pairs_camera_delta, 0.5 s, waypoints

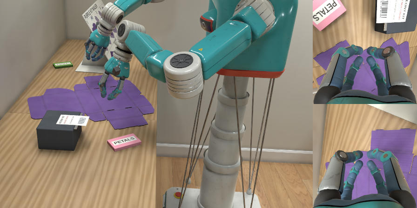R -275 -201 1515, -49 71 51, 77 62 -14, 16, tips 0 -15 123, 15 0 123, 0 15 123, -15 0 123. L -159 -31 1168, -38 88 28, -65 -3 -76, 15, tips 0 14 123, 14 0 123, 0 -14 123, -14 0 123. Base. Camera 1433, 6 -89 -45

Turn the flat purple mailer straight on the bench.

R: position x=-39 y=+12 z=+0 rotation rx=+3.0 ry=-4.5 rz=+2.0 thumb thumb_x=+0 thumb_y=+0 thumb_z=+0 index index_x=+0 index_y=+0 index_z=+0 middle middle_x=+0 middle_y=+0 middle_z=+0 ring ring_x=+0 ring_y=+0 ring_z=+0 | L: position x=-8 y=+16 z=+28 rotation rx=+8.5 ry=-23.0 rz=-3.5 grip=+1 thumb thumb_x=+0 thumb_y=+0 thumb_z=+0 index index_x=+0 index_y=+0 index_z=+0 middle middle_x=+0 middle_y=+0 middle_z=+0 ring ring_x=+0 ring_y=+0 ring_z=+0 | base forward=+0 left=+0 turn_left=+0.0
